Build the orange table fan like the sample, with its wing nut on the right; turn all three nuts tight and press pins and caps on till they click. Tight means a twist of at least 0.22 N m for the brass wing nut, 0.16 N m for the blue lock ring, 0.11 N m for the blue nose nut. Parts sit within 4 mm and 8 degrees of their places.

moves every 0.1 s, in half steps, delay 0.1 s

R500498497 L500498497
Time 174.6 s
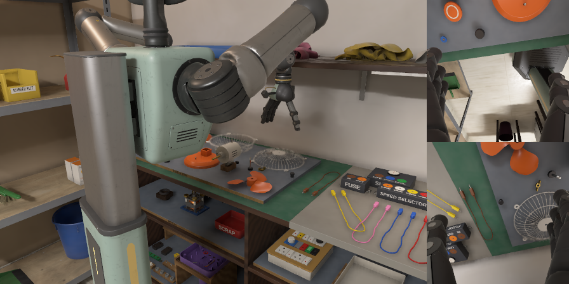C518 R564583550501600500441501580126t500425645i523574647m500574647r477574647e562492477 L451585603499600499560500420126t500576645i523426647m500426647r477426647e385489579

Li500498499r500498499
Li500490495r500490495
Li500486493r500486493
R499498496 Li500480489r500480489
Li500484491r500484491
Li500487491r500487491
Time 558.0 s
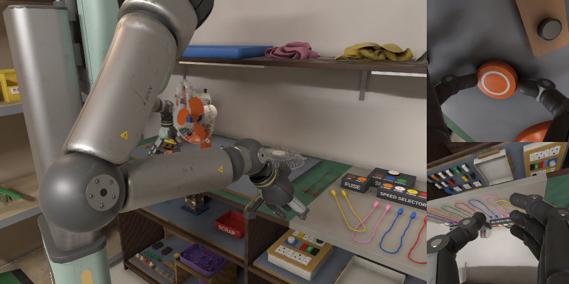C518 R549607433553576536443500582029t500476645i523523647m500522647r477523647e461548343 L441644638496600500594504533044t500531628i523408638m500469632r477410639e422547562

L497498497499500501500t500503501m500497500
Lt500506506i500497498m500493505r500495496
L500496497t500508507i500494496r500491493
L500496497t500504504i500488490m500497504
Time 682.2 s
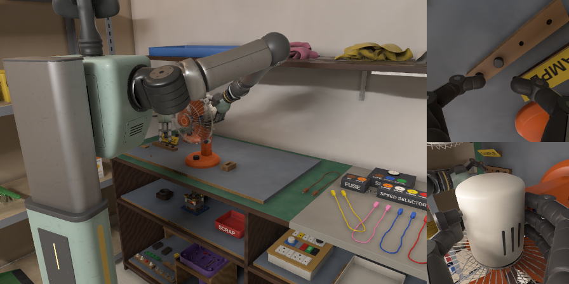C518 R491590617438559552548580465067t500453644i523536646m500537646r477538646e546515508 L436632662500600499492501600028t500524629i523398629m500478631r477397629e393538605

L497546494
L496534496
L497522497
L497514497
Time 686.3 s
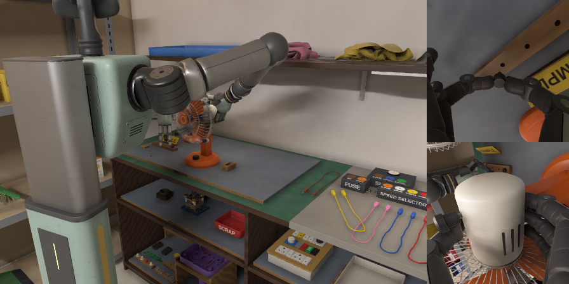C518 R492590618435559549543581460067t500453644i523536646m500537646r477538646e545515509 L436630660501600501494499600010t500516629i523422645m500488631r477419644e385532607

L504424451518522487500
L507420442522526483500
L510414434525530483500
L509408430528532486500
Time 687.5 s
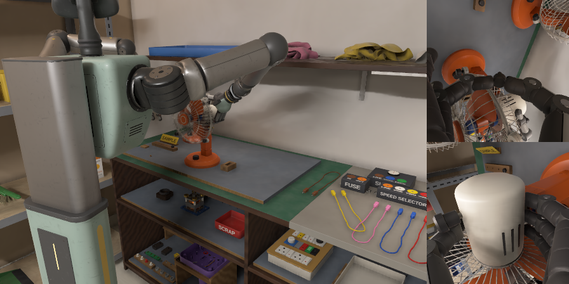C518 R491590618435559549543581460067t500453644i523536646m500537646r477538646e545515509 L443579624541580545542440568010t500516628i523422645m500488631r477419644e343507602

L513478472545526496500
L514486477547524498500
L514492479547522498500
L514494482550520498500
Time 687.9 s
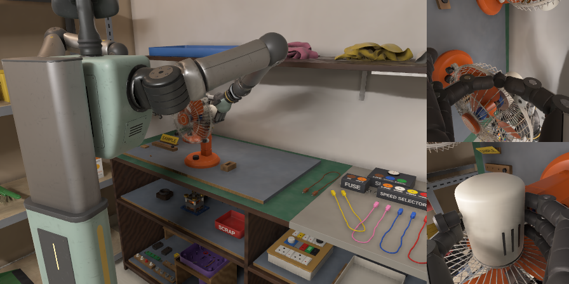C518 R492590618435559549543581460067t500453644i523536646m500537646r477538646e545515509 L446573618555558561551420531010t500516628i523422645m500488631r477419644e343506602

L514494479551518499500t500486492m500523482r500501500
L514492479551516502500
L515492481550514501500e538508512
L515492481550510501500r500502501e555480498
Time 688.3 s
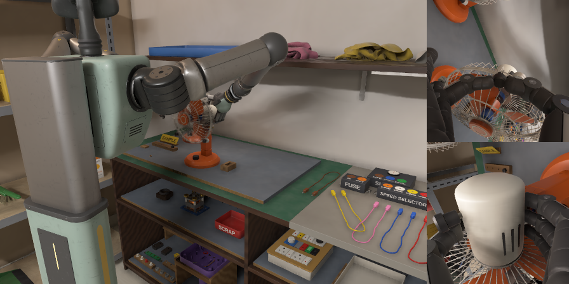C518 R492590618435559549543581460067t500453644i523536646m500537646r477538646e545515509 L450571614563534570553416492010t500516629i523422645m500489630r477420644e351509605

L511490482552506501500e572486502
L512490481549506504500e575508508
L511492482538504503500e558520507
L508494488527502500500e541516506
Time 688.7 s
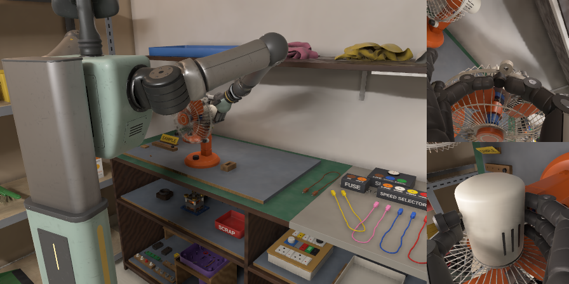C518 R492590618435559549543581460067t500453644i523536646m500537646r477538646e545515510 L453569611567509574554426460010t500516629i523422645m500489630r477422645e364510606

Le521508502
hold
hold
hold
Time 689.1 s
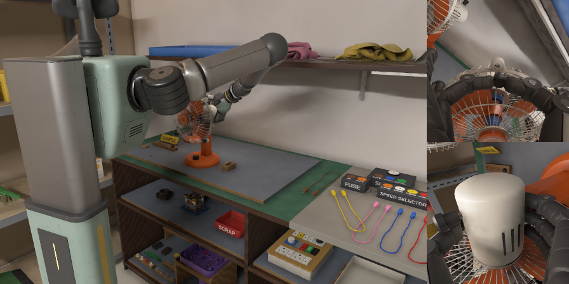C518 R492590618435559549543581460067t500453644i523536646m500537646r477538646e545515509 L453569610567503574553429454010t500516629i523422645m500489630r477422645e366511606

hold
hold
L500498500
hold
hold
L499500499
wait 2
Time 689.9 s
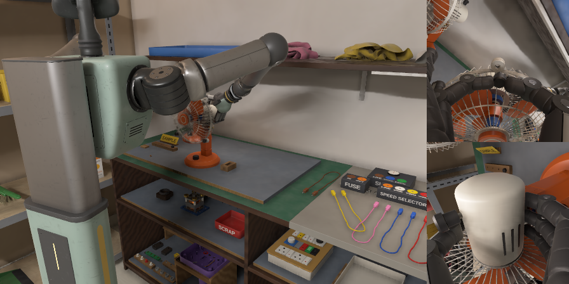C518 R492590618435559549543581460067t500453644i523536646m500537646r477538646e545515509 L454569611567503574553429454010t500516629i523422645m500489630r477422645e366511606

L501498501503496500500
L502498509504492499500
L502500511503492497500
L502500509503496497500
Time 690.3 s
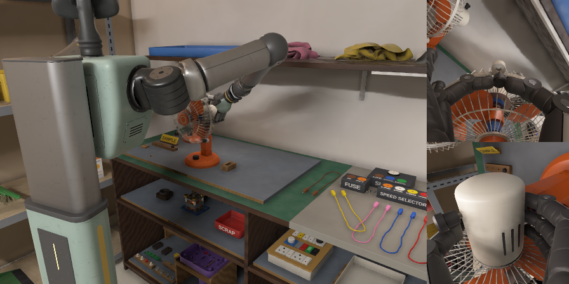C518 R491590618435559549543581459067t500453644i523536646m500537646r477538646e545515509 L454569612564501577555429455010t500516629i523422645m500489630r477422645e365516607

L504498504
L506498503
L503498503
hold
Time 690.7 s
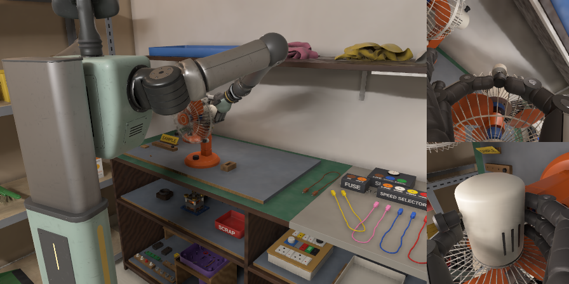C518 R492590618435559549543581460067t500453644i523536646m500537646r477538646e545515509 L455569614564500577554429455010t500516629i523422645m500489630r477422645e367515607

hold
L501498501500498500500
L503500503
R499508496496500501500 L503500506501498501500
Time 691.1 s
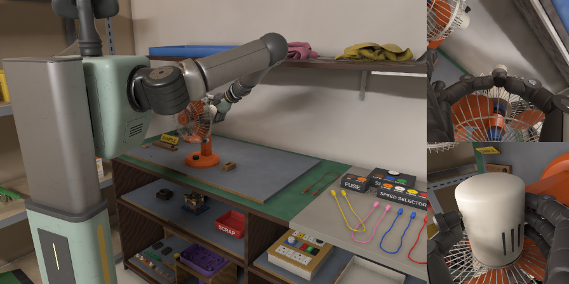C518 R492590618435559549543581459067t500453644i523536646m500537646r477538646e545515509 L456569614563500578555429455010t500516629i523422645m500489630r477422645e366515607

L505500509
R499510496496498501500 L507500510
R497510494496496501500 L508500509
R497510494497496500500 L508500509
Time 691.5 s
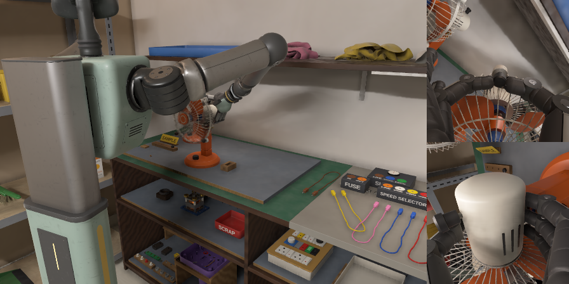C518 R492590618435559548543581459067t500453644i523536646m500537646r477538646e545515510 L457569616563500578555430455010t500516628i523422645m500488630r477422645e368515607

R497510494497496500500
L504498504t500487494
hold
hold
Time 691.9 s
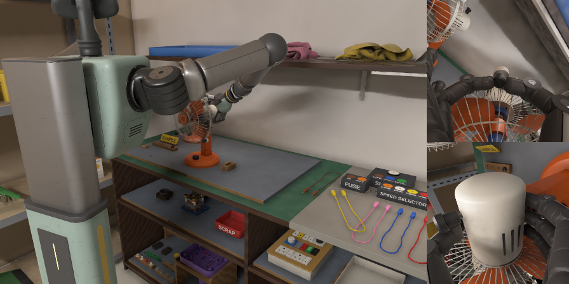C518 R492590618434559547543581459067t500453644i523536646m500537646r477538646e545515510 L457569616563500578555430455009t500515627i523422645m500489629r477422645e368514607

L504498502
hold
L506498500
L507498499
L507498502
hold
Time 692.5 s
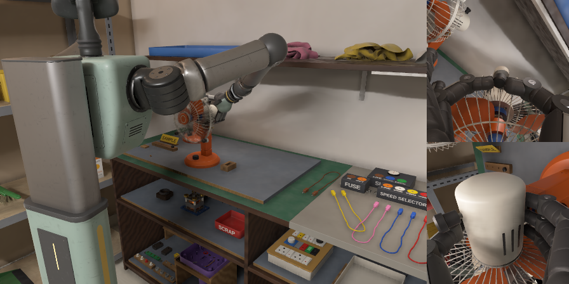C518 R492590618434558548543581460067t500453644i523536646m500537646r477538646e545515510 L457569616563500578556430455009t500515627i523422645m500489630r477422645e368515607

hold
hold
L506498503500498500500
L507498502499496499500
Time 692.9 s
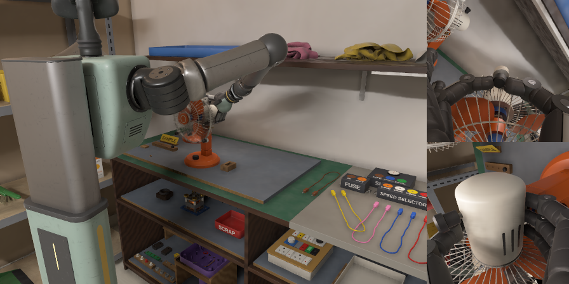C518 R492590618434558548543581459067t500453644i523536646m500537646r477538646e545515510 L457569616563500578556430455009t500515627i523422645m500489630r477422645e368515607

L506498500499492499500
L504498502499490501500
L504500502499490501500
R495510494497496497500 L504498502499490501500t500488496m500523482
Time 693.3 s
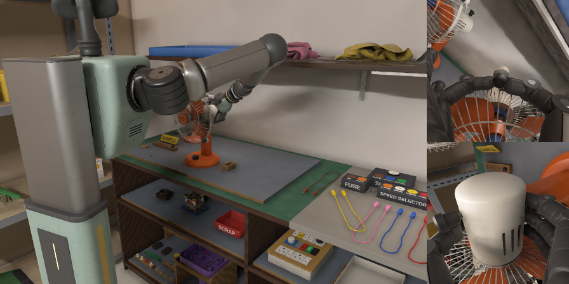C518 R492590618434558548542581459067t500453644i523536646m500537646r477538646e545515510 L458569616558501582558430460009t500515627i523422645m500489630r477422645e363527610

L504498502499490501500
L504498504500492500500
hold
hold
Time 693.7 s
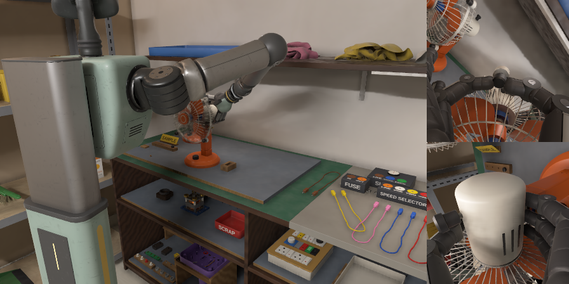C518 R492590618434559547543581459067t500453644i523536646m500537646r477538646e544515510 L458569616552502585561430464009t500515627i523422645m500489630r477422645e361535610

L501498501
L499500499
hold
hold
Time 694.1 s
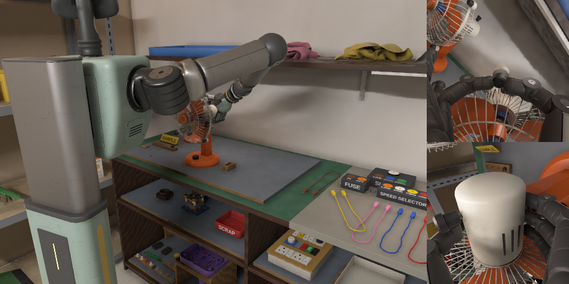C518 R492590618434559547543581459067t500453644i523536646m500537646r477538646e544515510 L457569616552502585561430464009t500515627i523422645m500489630r477422645e361534610

hold
Lt500494498m500513492
Lt500501500m500501500
Lm500500501
Lt500501500m500499500
Lt500501500
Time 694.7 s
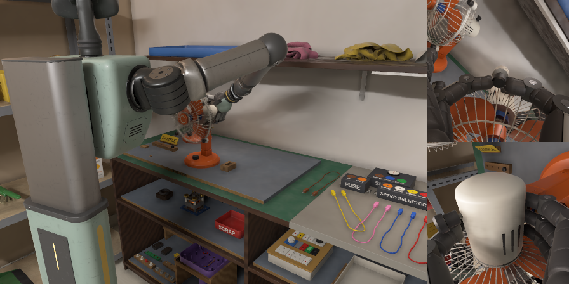C518 R492590618434559547543581460067t500453644i523536646m500537646r477538646e544515510 L457569616552502585561430464012t500517627i523422645m500487631r477422645e361535610

Lt500501500m500500499
Lt500506501i500498499m500496500r500498499
R499508496 Lt500509501i500488494m500491500r500487493
Lt500510502i500486492m500490500r500482489
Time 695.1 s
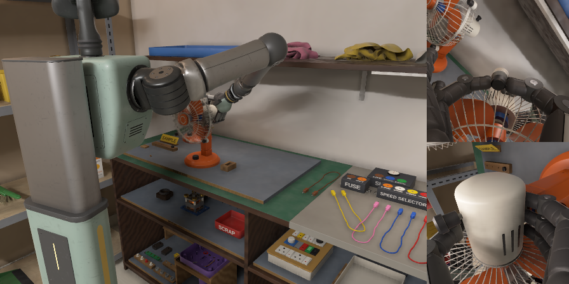C518 R492590618434559547544581460067t500453644i523536646m500537646r477538646e544515510 L457569616552502585561430464016t500519627i523421645m500485630r477421645e361534610

Lt500505501i500486492m500495500r500482488
Lt500500501i500487491r500488491
Li500489492r500491493
Li500492493
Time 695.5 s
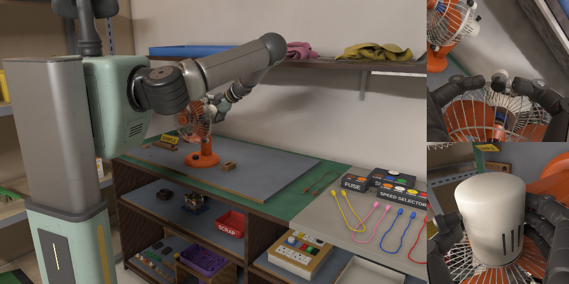C518 R492590618434559547544581460067t500453644i523536646m500537646r477538646e544515510 L458569616552502585561430464029t500525628i523404635m500478630r477403633e361534610

Lt500498500i500495496r500496497
hold
hold
L492498491e497498500
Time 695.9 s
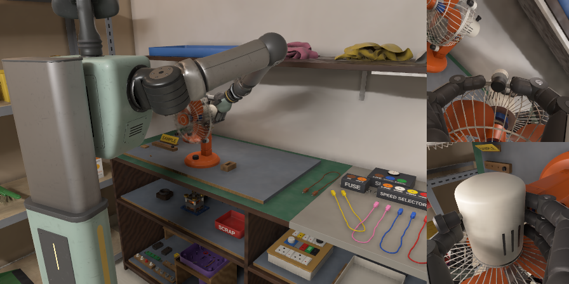C518 R492590618434559547544581460067t500453644i523536646m500537646r477538646e544515510 L458569616552502585561430464027t500523629i523397629m500478630r477397629e361534610

L485498481e493506501
L473502473e487512501
L456510475t500501500e477508499
L435524500e468480497
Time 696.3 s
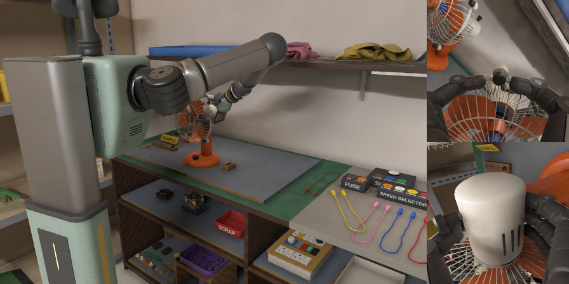C518 R492590618434559547544581461067t500453644i523536646m500537646r477538646e544515510 L455569613552502585561430464027t500523629i523397629m500478630r477397629e359536610

L421536529494498500500e456456494
L434538544482498501500e448454491
L457538545469498501500e450460489
L474536543459496502500
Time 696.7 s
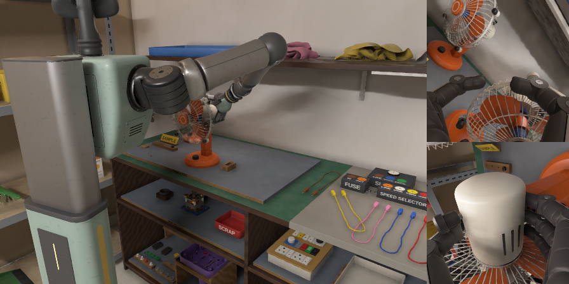C518 R491590618434559547544581461067t500453644i523536646m500537646r477538646e544515510 L439577618552509585561427470027t500523629i523397629m500478630r477397629e348527608

L485532540453494502500e426516484
L491526532457494501500e433566488
L489522529464494503500e461568493
L492520527467494503500e482530495
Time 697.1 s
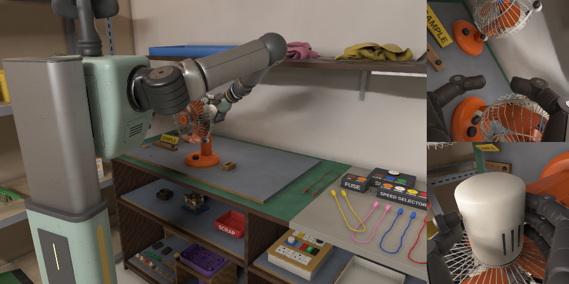C518 R491590618434559547544581461067t500453644i523536646m500537646r477538646e544515510 L437584626549533581563422494027t500524629i523397629m500478630r477397629e337533606

L494522529464492503500
L493528536457488504500
L491532541453486505500
L490534542453484505500
